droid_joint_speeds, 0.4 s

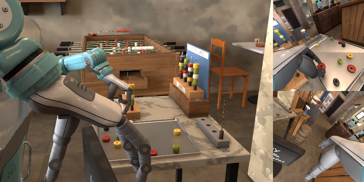R joints 161 79 -88 116 100 -104 39, 431 -369 231, 0 0 -100, 100 0 0, 96, tips 15 -12 123, 21 106 124, 4 106 125. L joints 106 81 -68 132 90 -64 53, 482 233 72, -6 -37 -93, -99 17 0, 10, tips 15 -27 124, 16 -61 125, 7 -44 65. Torso joints 118. Base. Camera 456 -692 447, 9 95 -31, 100 -9 -1

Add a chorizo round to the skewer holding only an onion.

[0.00, 0.00, 0.00, 0.00, 0.00, 0.00, 0.00, 0.00, 0.000, 0.000, 0.000, 0.000, 0.000, 0.000, 0.000, 0.000, 0.000, 0.18, 0.31, 0.29, -0.34, 0.54, -0.37, -0.49, 1.00, 0.000, 0.000, 0.000, 0.000, 0.000, 0.000, 0.000, -0.003, -0.001, 0.000, 0.000, 0.000, 0.000]
